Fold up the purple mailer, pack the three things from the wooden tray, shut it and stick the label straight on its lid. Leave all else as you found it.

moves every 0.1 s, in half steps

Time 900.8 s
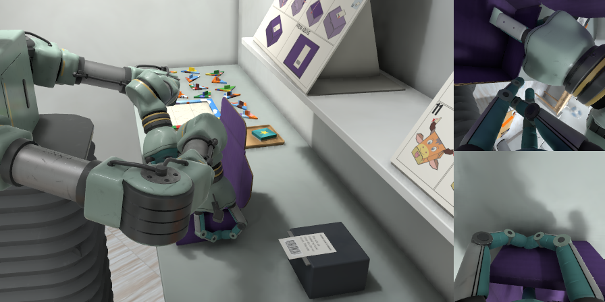C526 R497652461514599502407513534008t500486630i500498630m482509631e476587391 L477627459531573439585450483029t500467630i513488655m485492655e453604562

Rt500496502i499505500m501500500
Rt500496502
Rt500498501i497504499m502499499
Rt500506496i489498492m510494493
Rt500513492i483493484m517489487
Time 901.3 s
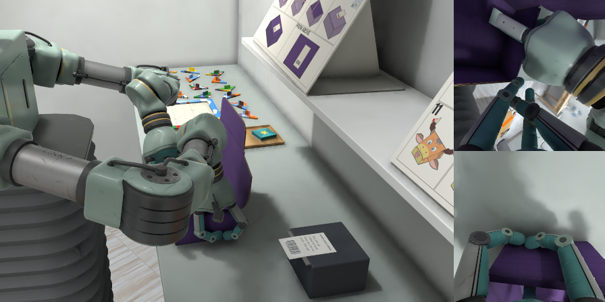C526 R497652461514599501407513534009t500484630i500499631m482511632e476587391 L477627459531573439585450483029t500467630i513488655m485492655e453604561

Rt500514491i481492481m519488485
Rt500508495i485495486m516491489
Rt500503498i489498492m511495494
Rt500499500i494502497m506498497
Rt500496502i498504500m502500500
Rt500496502
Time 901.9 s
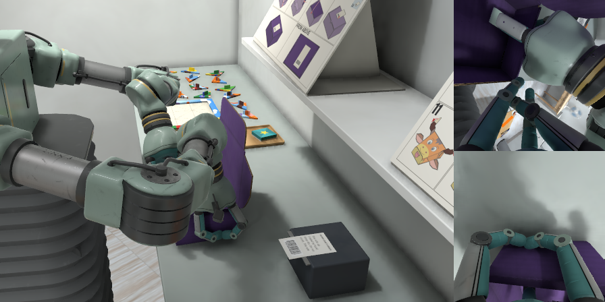C526 R497652461514599501407513534009t500485630i500499631m482510632e476587391 L477627459531573439585450483029t500467630i513488655m485492655e453604561

hold
Rt500504498i492499494m508495495
Rt500511493i485494486m515490489
Rt500515491i481492481m519488485
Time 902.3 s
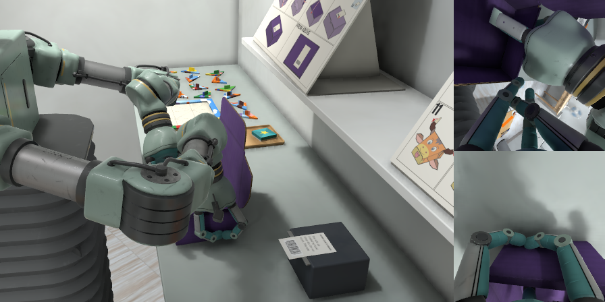C526 R497652461514599501407513534008t500486630i500498630m482510631e476587391 L477627459531573439585450483029t500467630i513488655m485492655e453604561

Rt500510493i483494483m518490487
Rt500505497i487497490m513493492
Rt500501499i492500495m508496496
Rt500496501i497504499m503499499
Rt500496502i499505500m501500500
hold
